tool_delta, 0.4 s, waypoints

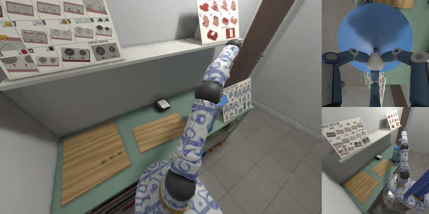R 353 402 586, 0 100 1, 0 -1 100, 28, tips 0 -22 132, 20 10 132, -20 10 132. Base. Camera 1622, 0 69 73, 100 0 0

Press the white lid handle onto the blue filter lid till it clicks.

R501500527500500500485t500514492i482489486m519489485 B500500500
